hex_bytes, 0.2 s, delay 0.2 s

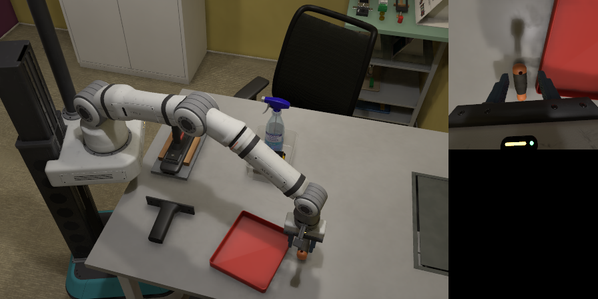R 211 1123 685, 0 100 0, -96 0 30, 51. Base. Camera 1199, -1 72 69, 100 1 0

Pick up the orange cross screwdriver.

8008008008008008008A68487FE806
